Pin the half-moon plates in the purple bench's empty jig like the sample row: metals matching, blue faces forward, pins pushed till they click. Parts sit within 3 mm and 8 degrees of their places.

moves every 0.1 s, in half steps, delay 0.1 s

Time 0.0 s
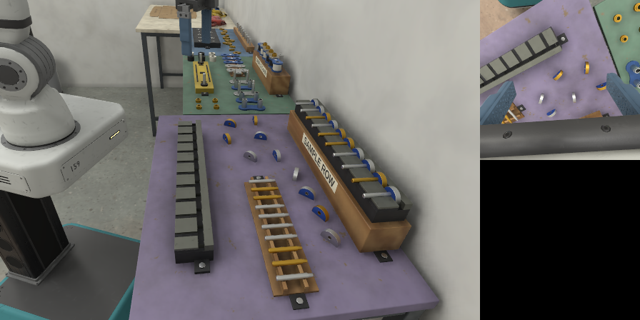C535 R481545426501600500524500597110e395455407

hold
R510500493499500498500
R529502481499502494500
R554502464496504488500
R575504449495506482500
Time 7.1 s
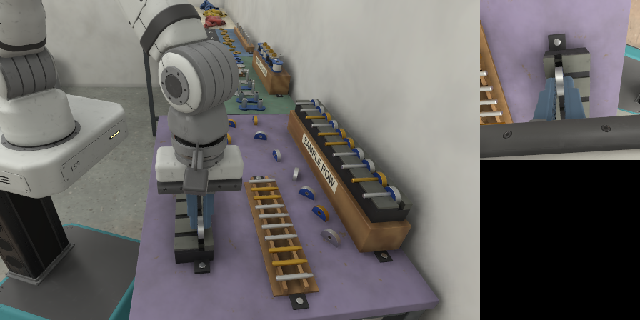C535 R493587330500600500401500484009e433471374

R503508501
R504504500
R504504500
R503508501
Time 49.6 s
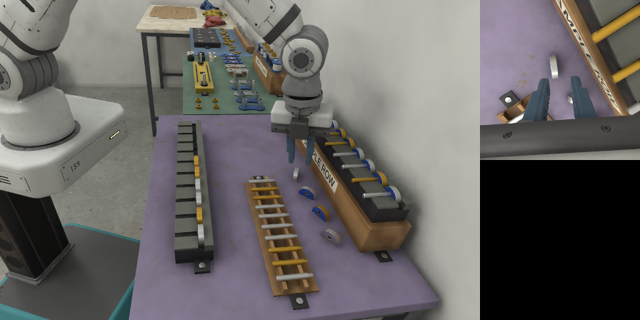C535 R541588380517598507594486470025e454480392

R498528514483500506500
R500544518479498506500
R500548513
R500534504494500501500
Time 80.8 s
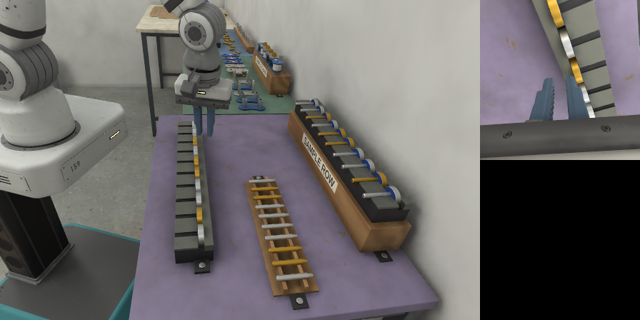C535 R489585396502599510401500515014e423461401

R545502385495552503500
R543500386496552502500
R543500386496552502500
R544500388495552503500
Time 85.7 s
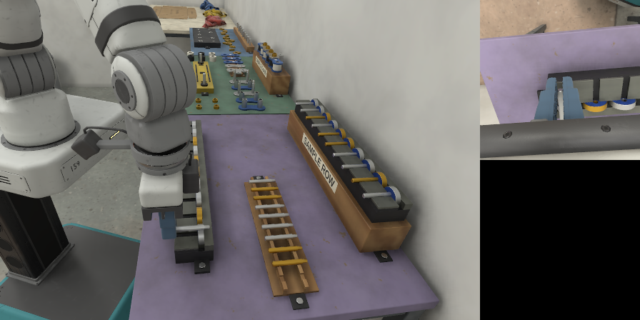C535 R480587327500600500484500599007e427468373

hold
hold
hold
hold
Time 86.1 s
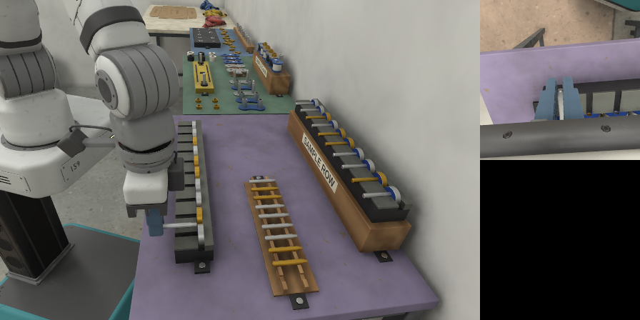C535 R476588328500600500484500599007e425467374

R499514498499500507500
R498528496497500513500
R499528498499500512500
R500516500
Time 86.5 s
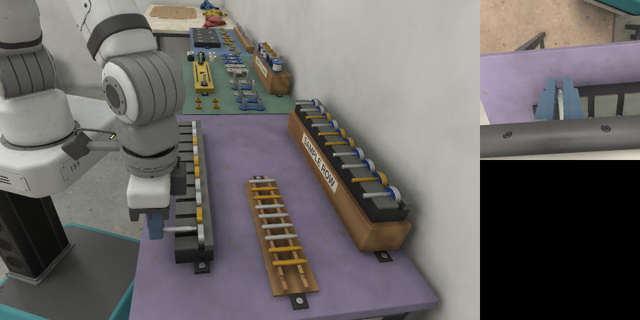C535 R476591328495600499484500599007e427469372

R503506501
R510502502
R517502503
R517500503
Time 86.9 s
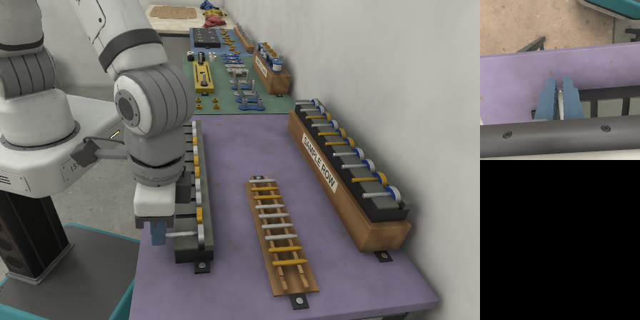C535 R477593328493600499484499599007e430470371

R519500502
R521502503499500498500
hold
hold
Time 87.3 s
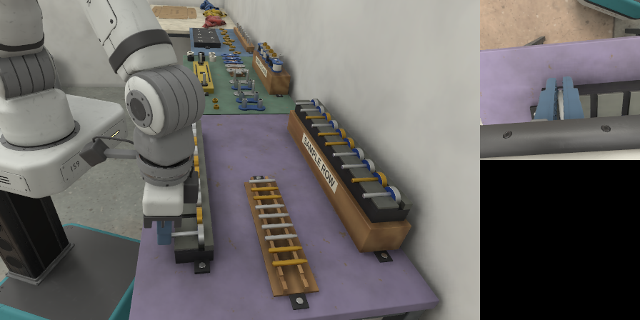C535 R479593328492600499484500599007e431471371

hold
R504500500
R500500500501500497510
R500500500501500497507
hold
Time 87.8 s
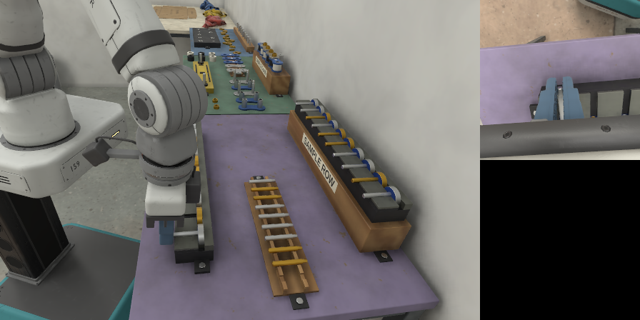C535 R480593328492600499484500599007e431471371

hold
R500496500
R504476498
R516456496
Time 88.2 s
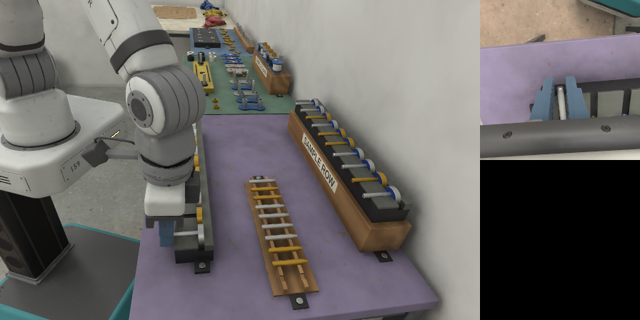C535 R480593328493600499484500599014e431471371

R552456487499500498500
R592474478500500496500
R616494473502500495500
R621500473501500493500
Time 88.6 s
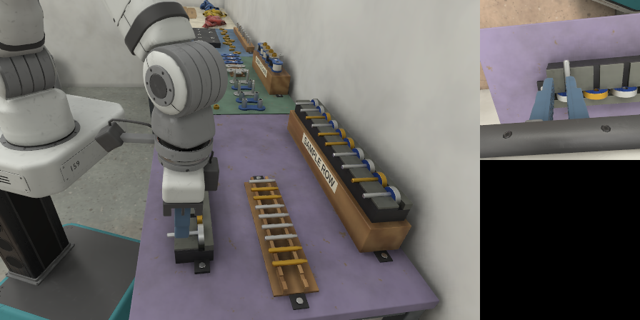C535 R489585326495600499484500599014e433472372

R618502472501502493500
R612508473501502493500
R586522479
R555530488
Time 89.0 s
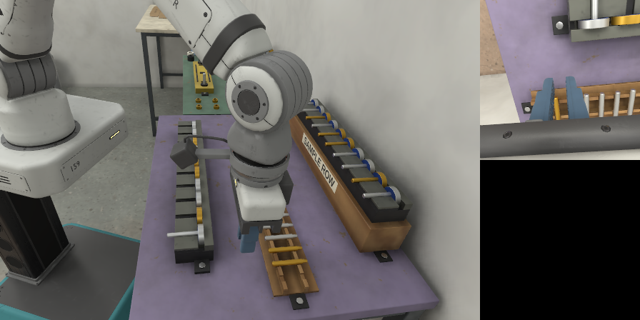C535 R513586321498600500485499599014e446483366

R524522495
R508508498499500498500
hold
R498498501
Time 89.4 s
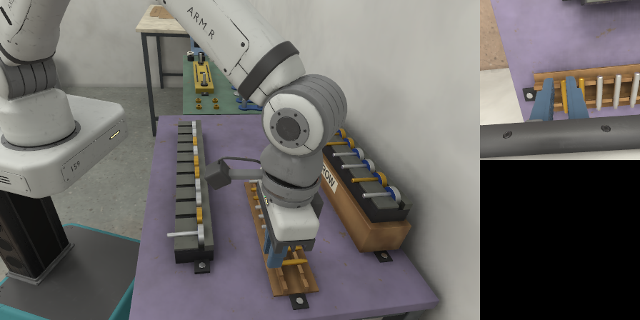C535 R520590319499600500485500599014e452489364

hold
R498506501
R496516504
R496526506
